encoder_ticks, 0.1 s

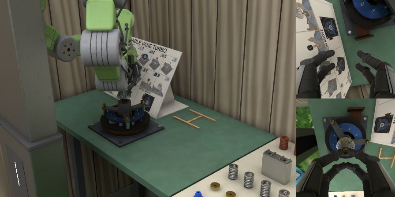R joints -47 -28 60 84 112 157 159, 306 46 191, 0 0 -100, 100 0 0, 7, tips 19 -11 146, 18 12 146, -18 5 143, -18 -5 143. L joints 4 -27 64 69 130 134 112, 436 222 145, 0 0 -100, -97 25 0, 53, tips 18 34 147, 18 -34 147, -18 -34 146, -18 34 147. Torso joints 847. Base. Camera -534 -1170 773, 56 72 -40, 78 -62 -3
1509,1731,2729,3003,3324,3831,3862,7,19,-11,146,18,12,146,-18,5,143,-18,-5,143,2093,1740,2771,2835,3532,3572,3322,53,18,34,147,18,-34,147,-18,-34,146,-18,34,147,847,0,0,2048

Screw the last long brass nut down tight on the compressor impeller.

1510,1730,2729,3006,3335,3820,3837,0,19,-12,146,18,13,146,-18,6,143,-18,-6,143,2093,1740,2770,2835,3532,3572,3322,53,18,34,147,18,-34,146,-18,-34,147,-18,34,147,847,0,0,2048
